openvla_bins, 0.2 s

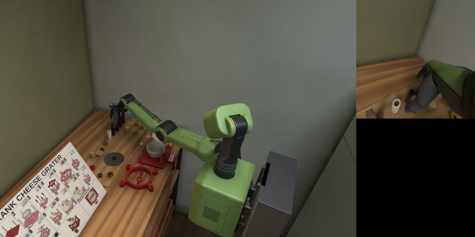R -382 15 1497, -34 84 43, -38 -54 75, 52, tips 15 1 125, 15 93 125, 6 44 74, -10 40 66. Base. Camera 1849, 9 -83 -56

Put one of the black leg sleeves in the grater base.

128 132 131 128 128 128 100 128 135 128 128 123 128 128 128 128 128 128 128 128 128 128
